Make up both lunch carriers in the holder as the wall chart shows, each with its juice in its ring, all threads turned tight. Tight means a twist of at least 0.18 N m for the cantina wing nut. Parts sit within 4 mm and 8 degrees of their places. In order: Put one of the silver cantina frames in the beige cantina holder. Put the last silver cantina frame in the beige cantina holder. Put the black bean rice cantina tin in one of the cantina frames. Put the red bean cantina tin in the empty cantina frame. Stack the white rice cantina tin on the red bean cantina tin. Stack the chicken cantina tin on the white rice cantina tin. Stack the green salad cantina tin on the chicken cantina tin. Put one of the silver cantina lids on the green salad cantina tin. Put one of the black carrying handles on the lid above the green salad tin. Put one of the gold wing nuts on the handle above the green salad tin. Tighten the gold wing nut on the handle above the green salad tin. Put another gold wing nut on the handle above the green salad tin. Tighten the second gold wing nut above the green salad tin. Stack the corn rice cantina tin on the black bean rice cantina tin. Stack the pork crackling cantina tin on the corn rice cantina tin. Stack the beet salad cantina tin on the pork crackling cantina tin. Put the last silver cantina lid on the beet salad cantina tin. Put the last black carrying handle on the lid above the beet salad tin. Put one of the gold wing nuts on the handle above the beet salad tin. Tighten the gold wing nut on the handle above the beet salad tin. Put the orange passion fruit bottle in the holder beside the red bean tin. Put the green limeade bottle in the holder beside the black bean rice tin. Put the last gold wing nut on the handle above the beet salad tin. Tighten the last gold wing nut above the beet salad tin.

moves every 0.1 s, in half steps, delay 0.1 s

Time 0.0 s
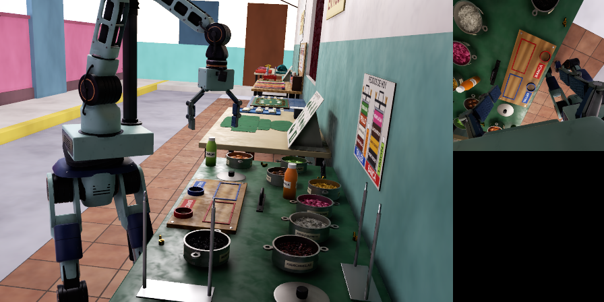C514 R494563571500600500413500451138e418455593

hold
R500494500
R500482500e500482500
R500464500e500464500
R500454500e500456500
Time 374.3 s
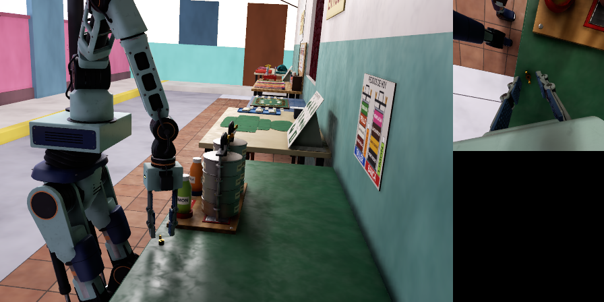C514 R463625515500600500593500537040e432474511

R499522498
R500516500
hold
R500502500
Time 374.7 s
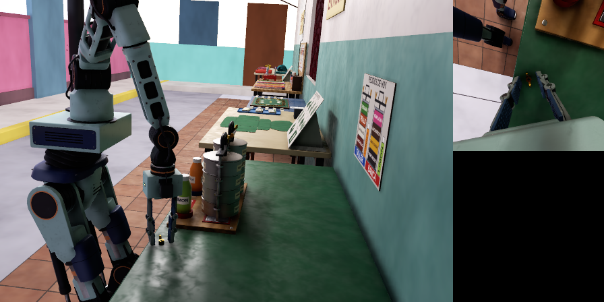C514 R463629515500600501592500538040e434477510

hold
hold
R500500500500500500460
hold
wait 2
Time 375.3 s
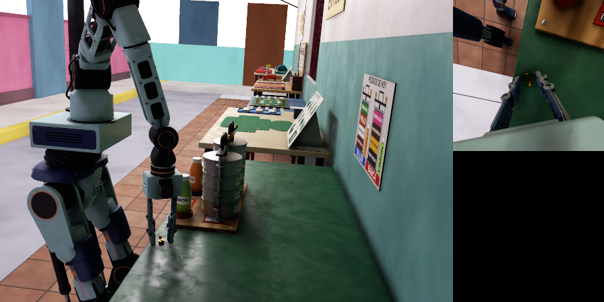C514 R463629514500600500592500538027e434477510

hold
hold
hold
hold
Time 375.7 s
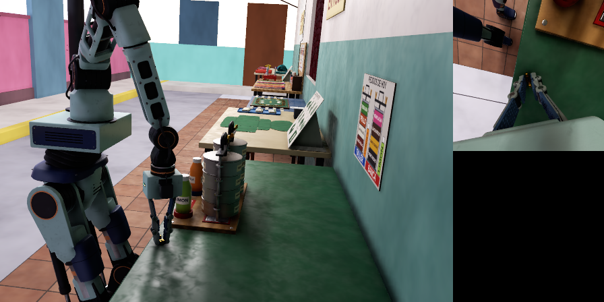C514 R463629514500600500592500538014e434477510

R500476500
R502450500
R507432506500502500500
R513424513
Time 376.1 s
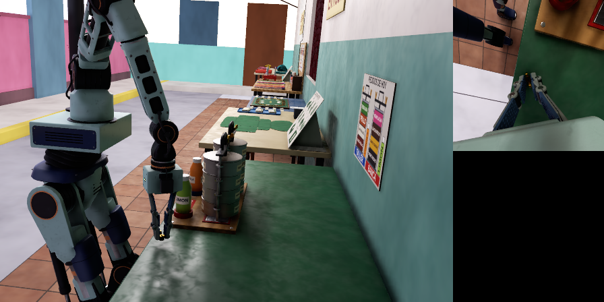C514 R463622515500600500593500538014e428470513

R527420527500504500500
R540418538500508500500
R545420544502510500500
R547420544502508500500
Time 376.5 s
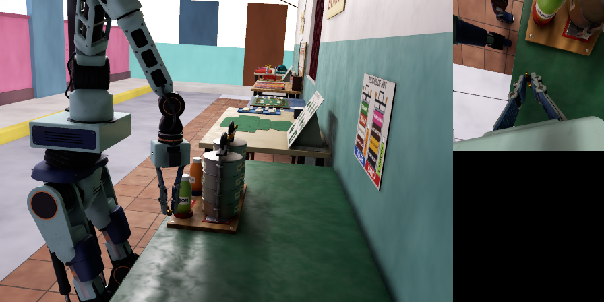C514 R470604521500600499594500534014e422459521

R547420544502508500500
R549420546502510500500
R549420545502510500500
R547420544500508500500
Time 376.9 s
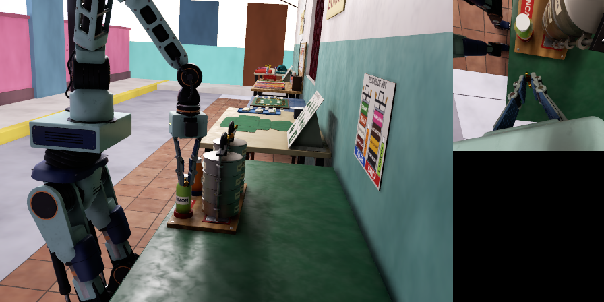C514 R481584532500600500596500526014e420452531

R549420545500508500500
R549420546502510500500e497484530
R549420545502510500500
R547422544502508500500
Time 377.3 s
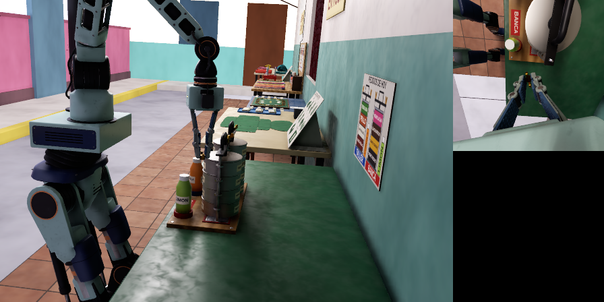C514 R490569541500600500598500521014e419447539

R545426544502508500500
R540440538500508500500
R530472528500506500500
R521506517
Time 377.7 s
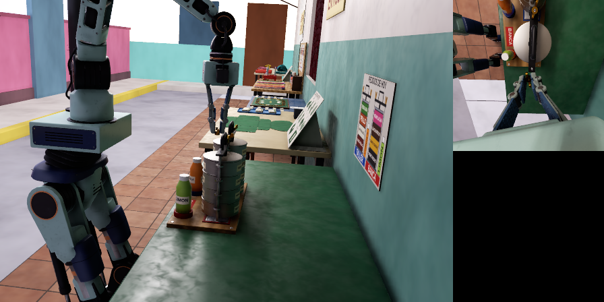C514 R499554549500600500599500515014e422446544

R511522507
R503522503
R500512502
hold
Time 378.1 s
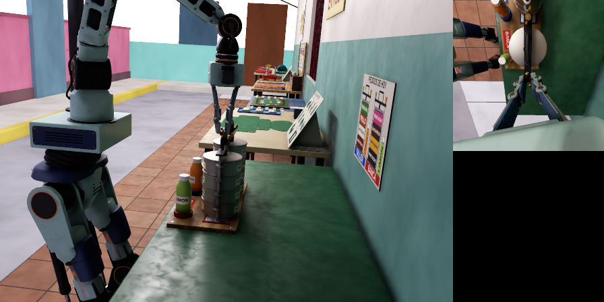C514 R501558551500600500599500514014e425447542

hold
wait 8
R500500498500502500500
hold
hold
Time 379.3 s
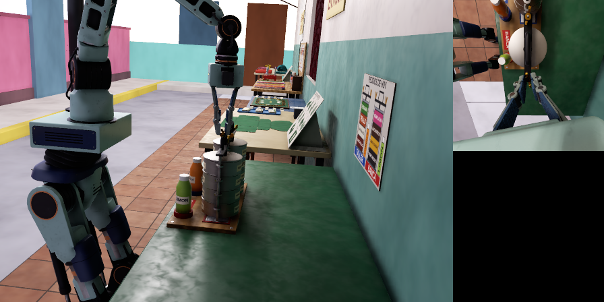C514 R501558551500600500599500514014e424447542

hold
R499516498
R497532495
R497536493
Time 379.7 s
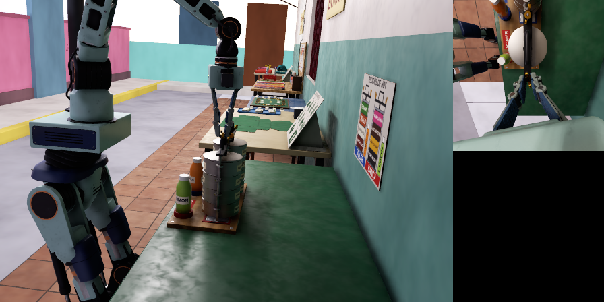C514 R501562550500600500599500513014e426448541

R497530495
R497522497
R498516500
R500512500
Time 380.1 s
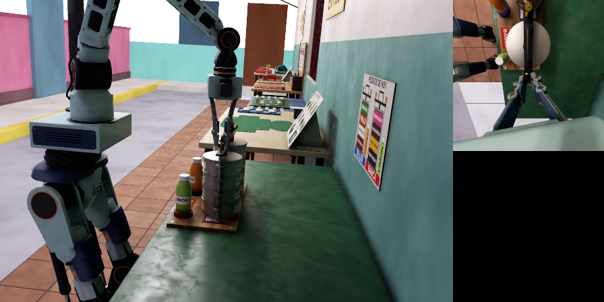C514 R501567549500600500599500514014e428450539

R500512500
hold
hold
hold
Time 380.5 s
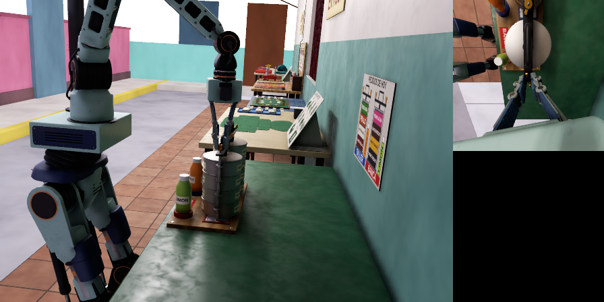C514 R501569549500600500599500513014e428450539

R500504500
R500510500
R500512500
R500510500
R500508500
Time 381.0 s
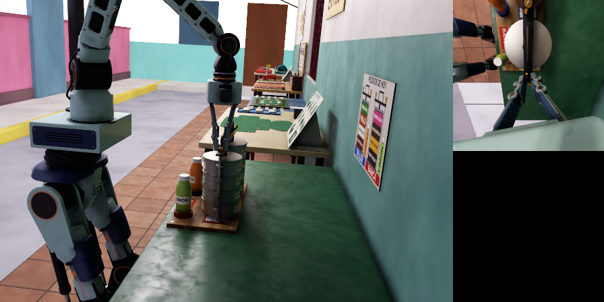C514 R501570549500600500599500513014e429451538

R500508500500508500500
R500508500500548500500
R500508500500590502500e509492525
R500508500500612502500e510490529
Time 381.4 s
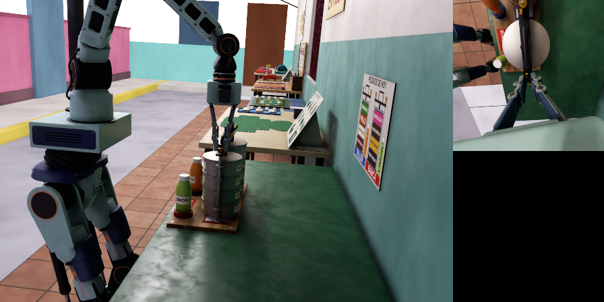C514 R501570550500600500599500489014e430450542

R500508500500616502500
R498508500500616502500
R498508500500614502500
R498508500500616502500
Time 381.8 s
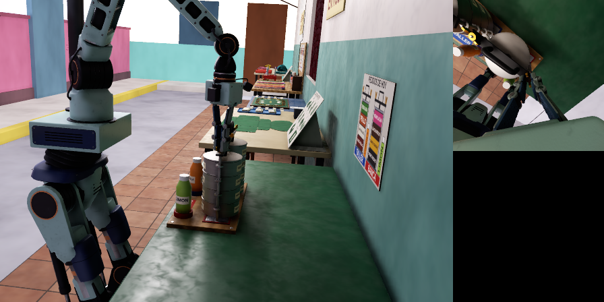C514 R501570549500600500557500418014e431447549

R498508500500616502500
R498508500500616502500
R498508500500616502500e508498518
R498508500500616502500
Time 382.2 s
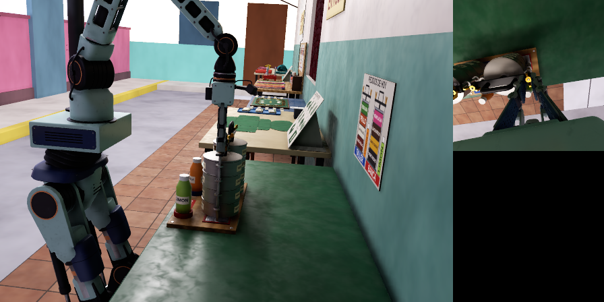C514 R501570549500600500474500403014e432446555

R498508500500616502500
R498508500500616502500
R498508500500616502500
R498508501500616502500
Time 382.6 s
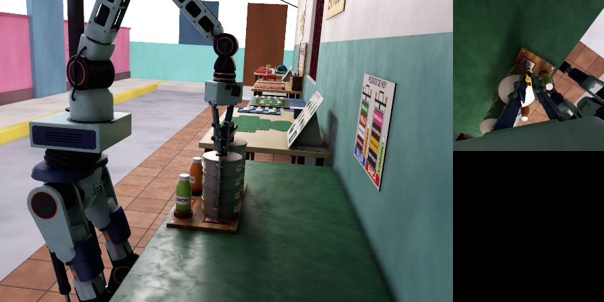C514 R501570549500600500410500457014e434445560

R498508501500616502500
R498508500500616502500e507502514
R500508500500616502500e507502512
R500508500500616502500
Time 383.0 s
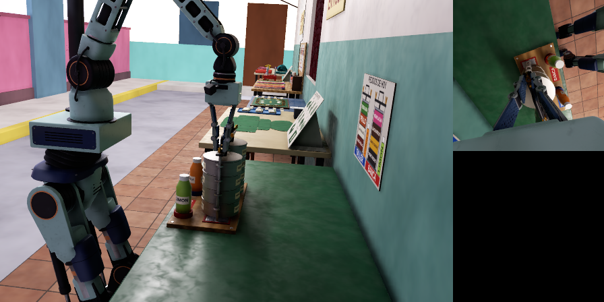C514 R501570549500600500409500540014e435445564

R500508500500616502500
R500508500498618501500
R500508500498608501500
R500508500500568500500
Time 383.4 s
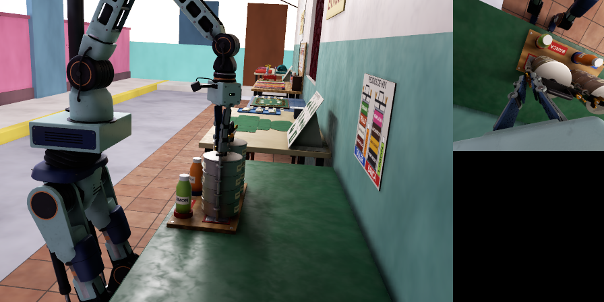C514 R501570550500600500471500596014e436445568

R500508500500526500500
hold
hold
R500508500500500500510
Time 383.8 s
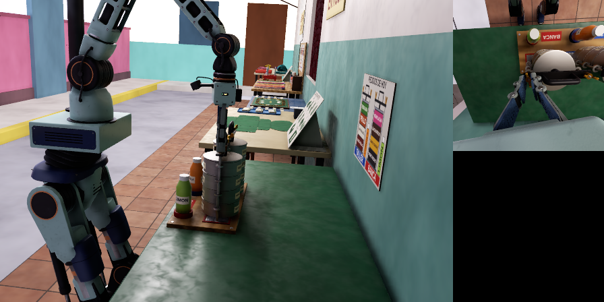C514 R501570550500600500491500600014e436445569

hold
hold
hold
R500496500500492500500
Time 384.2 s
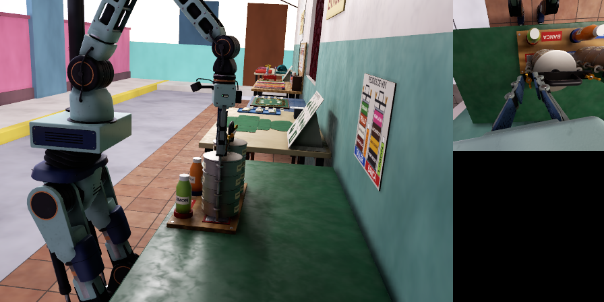C514 R501571550500600500491500600024e436445569

R500476500500450500500
R500460500500406500500
R500470500500386500500
R500490500502382500500
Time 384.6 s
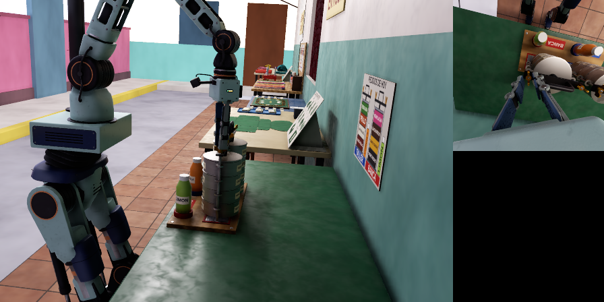C514 R500566550500600500446500584024e432444568

R502500499502382500500
R500500498500380500500e495500476
R500500500500382498500
R500500500502382499500
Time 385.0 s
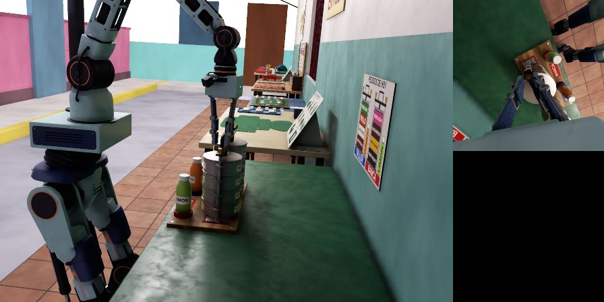C514 R501565549500600500400500499024e431444563

R500502502502382500500
R500500500500382500500
R500500500500382500500
R500500500500380500500
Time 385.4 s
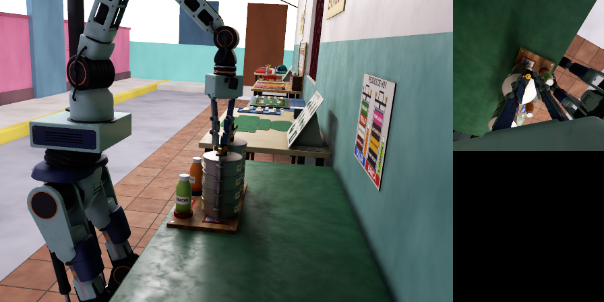C514 R501565549500600500430500429024e431444560

R500500500500382500500
R500500500502380500500
R500502500502382500500
R500500500500382498500e492506471
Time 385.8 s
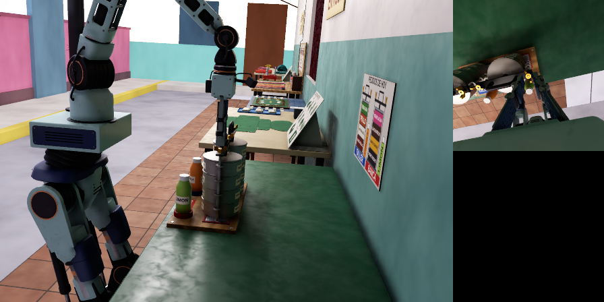C514 R501565549500600500523500403024e430445556

R500500500500380498500
R500500500500382498500
R502500500500380500500
R500500500500382500500
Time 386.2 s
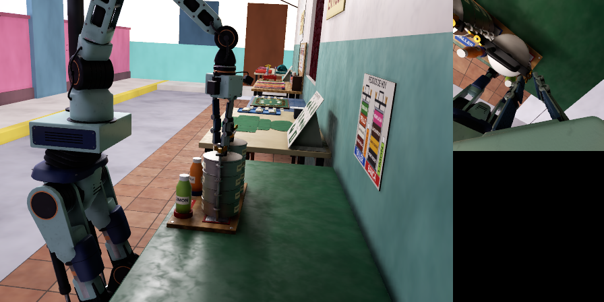C514 R501565549500600500585500448024e428446550

R500500500502382500500
R500500500502380500500
R500500500500382498500
R500500500500382498500e492516457
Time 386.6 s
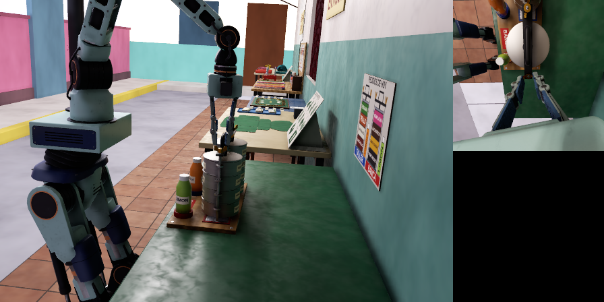C514 R501565549500600500590500545024e427448543

R500500500500384498500
R500500498500382498500
R500500502500382500500
R500504502500390500500e498538440
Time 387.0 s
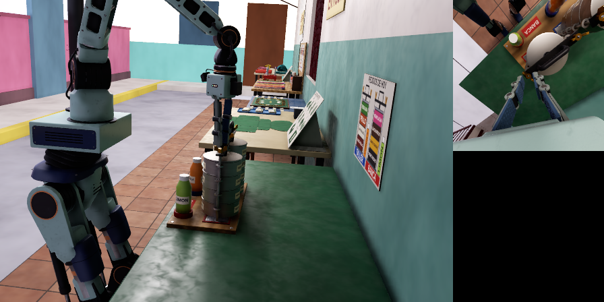C514 R500565549500600500532500595024e426453533

R500522500500432500500e504542439
R500536498500478500500e513532462
R500526502500496500500e511514486
R500510502500508500476e504500501
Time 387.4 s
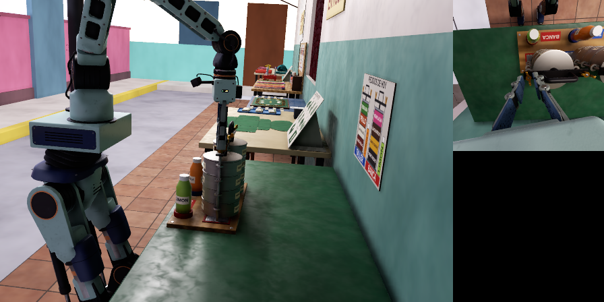C514 R501570549500600500491500600024e428460524

R500500500500550500500
R500500500500596500500
R500500500500616500500
R500500502500620500500
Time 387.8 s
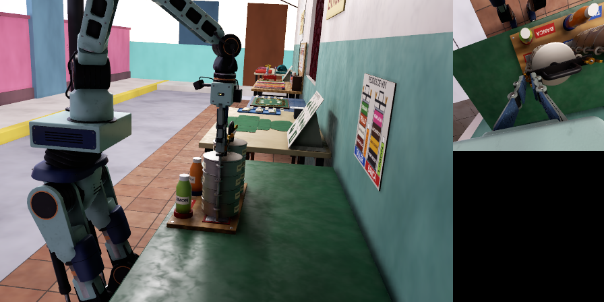C514 R501571549500600500538500593014e428455531

R500500502500620502500
R500500502500618502500
R500500502500618502500
R500500502500620502500
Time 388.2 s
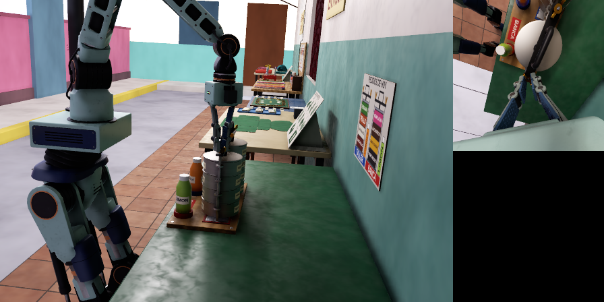C514 R501571549500600500598500517013e430450541

R500500502500620502500
R500500502500618502500e507492530
R500500502500616502500
R500500500500618502500
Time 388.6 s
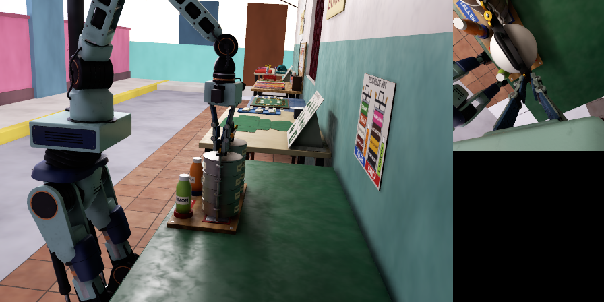C514 R501571549501600500582500442013e431447549

R500500500500618502500
R500500500500618502500
R500500500500618502500
R500500500500618502500
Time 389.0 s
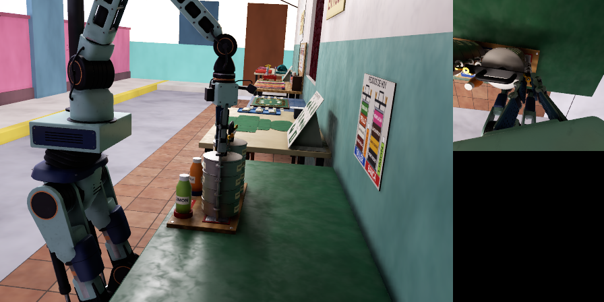C514 R501571549501600500506500400013e432446556

R500500500500618502500
R500500500500618502500e505500514
R500500500500620502500
R500500500500620500500
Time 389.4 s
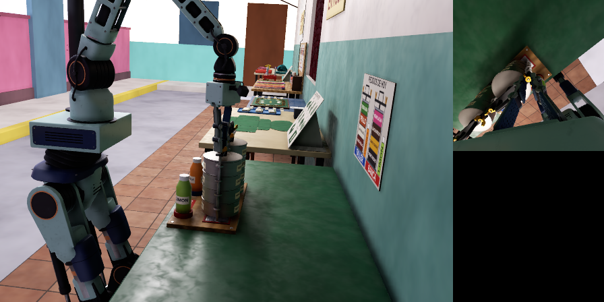C514 R501571550500600500426500433013e434445560

R498500500500618500500
R498500500500618502500
R498500500500620502500
R499500498500618502500
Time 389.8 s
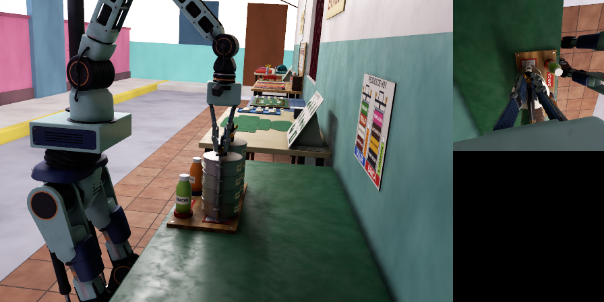C514 R501571550500600500404500527013e435445565

R499500498500618502500
R499500498498618501500
R498500500498620501500
R499500498500610502500e505500512
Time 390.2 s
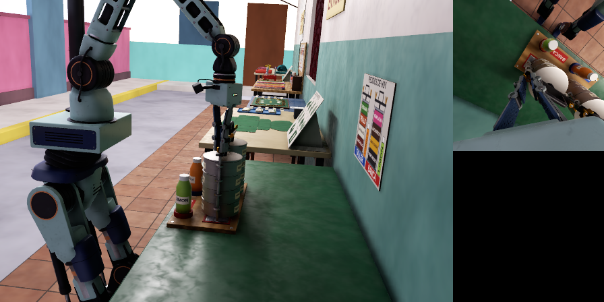C514 R501571550501600500451500587013e436445569

R499500498500570502500
hold
hold
hold
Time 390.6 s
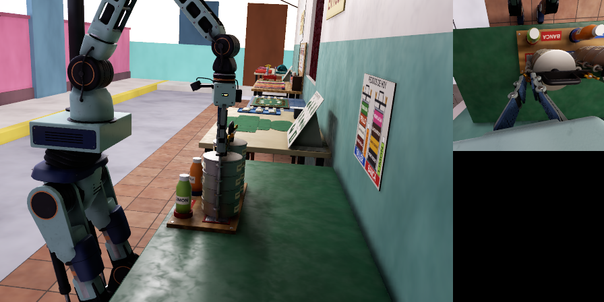C514 R501571550501600500491500600013e436445570

R498500500500500502511
hold
hold
hold
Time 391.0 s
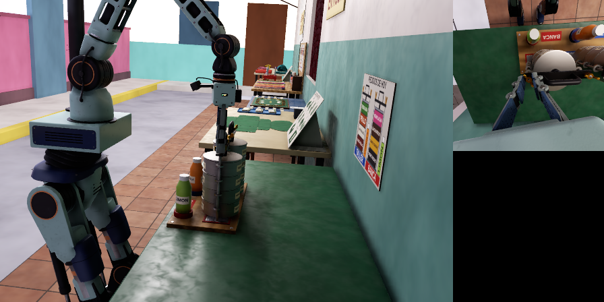C514 R500571549500600500492500600024e436445570

R502490500500472500500
R502472500500424500500
R500468500500392498500
R498482500500384500500
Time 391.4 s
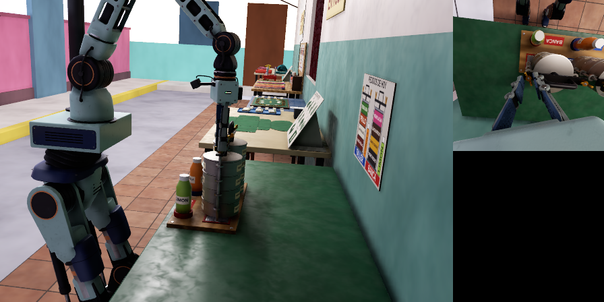C514 R501567550500600500456500590024e433444569

R500496500500380500500
R502500500502380500500
R500500498502382500500
R500500498502382500500
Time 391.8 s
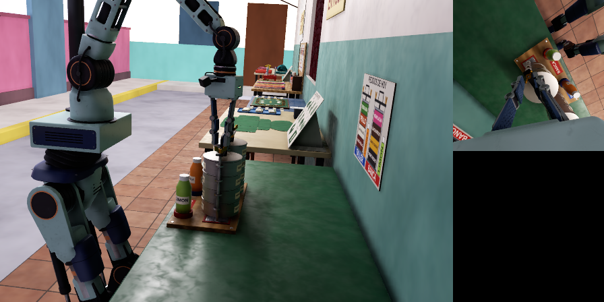C514 R501566550500600500402500522024e432444566

R500500500500382500500
R500500500500380498500
R500500502502382499500e493502476
R500500500502382500500
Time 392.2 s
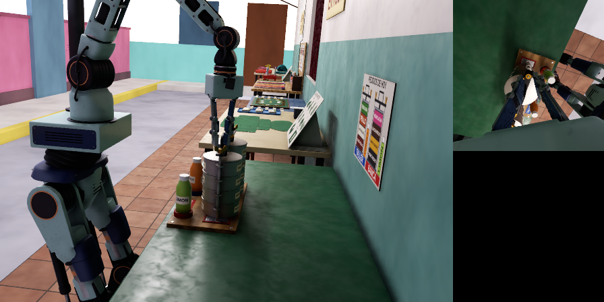C514 R501566550500600500430500428024e431444562

R500500498500382500500
R500500502500382500500
R500500502500382498500
R500500500500380498500
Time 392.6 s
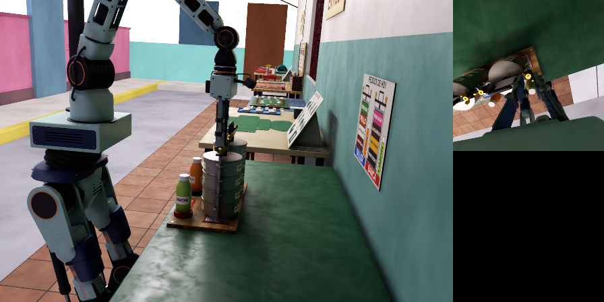C514 R501566550500600500501500400024e430444558

R500500500500382500500
R500500500500382500500
R500500500502382500500e495506470
R500500500500382500500
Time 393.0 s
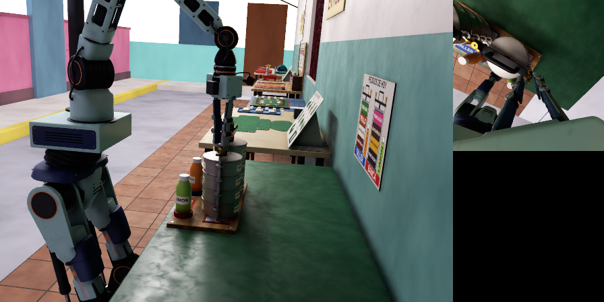C514 R501566550500600500579500438024e429445553

R502500499500382498500
R500500500500382498500
R500500500500382500500
R500500502500382500500
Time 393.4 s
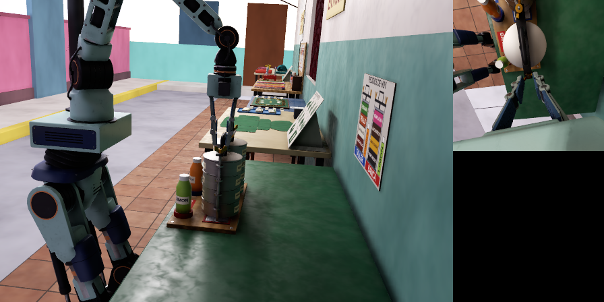C514 R501566549500600500597500523024e428447547

R500500500500382500500e494516457
R500500500500382498500
R500500500502382499500
R500502502502382500500e495528443
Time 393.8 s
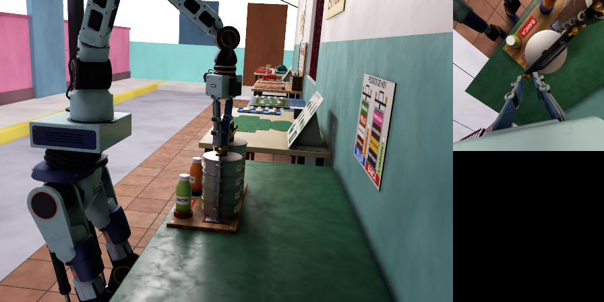C514 R501566549500600500543500590024e426450537

R500512500500408500500e500540432
R500530498500456500500e509544438
R500532500e511532462
R500518502
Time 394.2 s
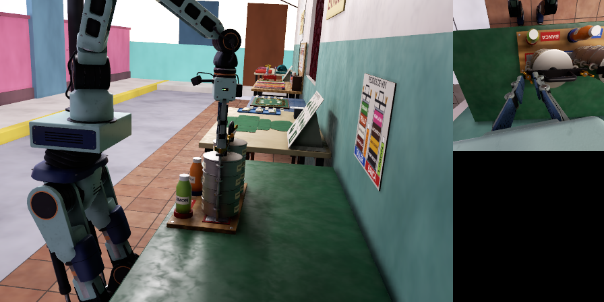C514 R500570549500600500491500600024e428459525

R500504502500528500476
R500500500500576500500
R500500500500608500500
R500500502500618500500
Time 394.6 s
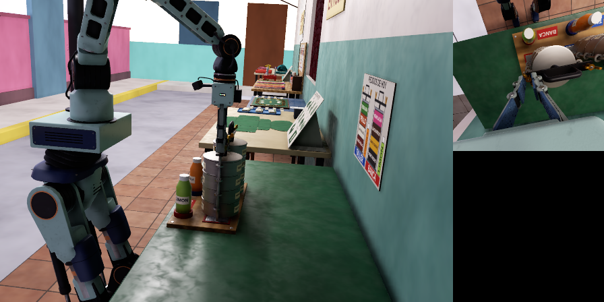C514 R501571549500600500527500596014e428455531

R500500502500618502500
R500500500500618502500
R500500500498620501500
R500500500498620501500e508486537
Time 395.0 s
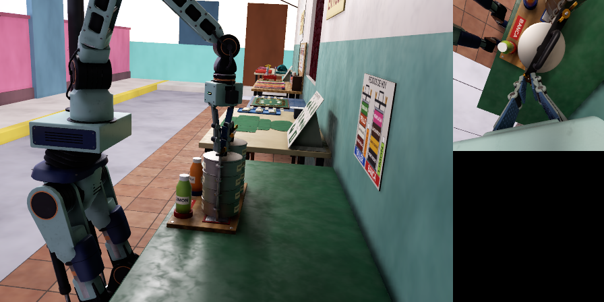C514 R501571549500600501592499539013e430450541

R500500500500618502500
R500500500500618502500
R500500500500618502500
R500500500500618502500
